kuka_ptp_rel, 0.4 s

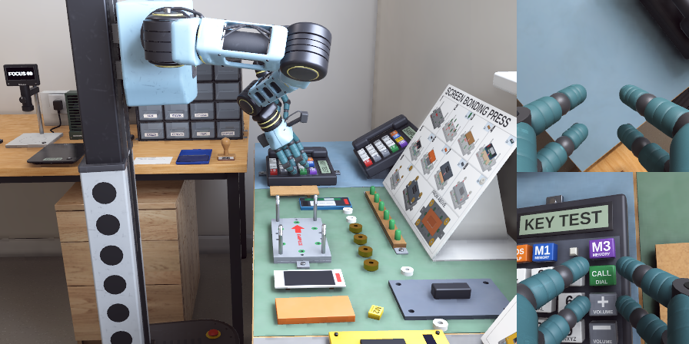R joints 88 22 -122 127 33 -73 -136, 382 -24 58, 53 12 -84, -13 -97 -22, 20, tips 19 -18 131, 19 18 131, -19 18 131, -19 -18 131. L joints 98 92 -116 132 -100 60 -97, 374 287 111, 21 -23 -95, -74 -68 0, 25, tips 19 20 131, 19 -21 131, -19 -21 131, -19 20 131. Torso joints 716. Base. Camera 110 -1344 501, 12 94 -33, 99 -13 -2

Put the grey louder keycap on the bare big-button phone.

R: PTP_REL {A1 -0.31, A2 -0.53, A3 -0.01, A4 -0.14, A5 -0.28, A6 -0.94, A7 0.66}
R: GRIP(30.8)
R: SET_thumb({thumb_x 0.0, thumb_y -5.4, thumb_z -0.6})
R: SET_index({index_x 0.0, index_y 6.0, index_z -0.1})
R: SET_middle({middle_x 0.0, middle_y 7.1, middle_z 0.2})
R: SET_ring({ring_x 0.0, ring_y -7.3, ring_z 0.3})
